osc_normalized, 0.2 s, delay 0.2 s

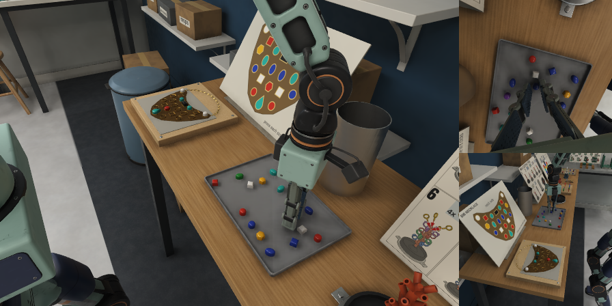R 482 -141 32, 0 0 -100, -91 -42 0, 20. Base. Camera 163 -380 489, 44 64 -63, 83 -56 2

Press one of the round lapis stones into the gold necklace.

[0.000, 0.000, 0.000, 0.000, 0.000, 0.000, 1.00, 0.000, 0.000, 0.000]
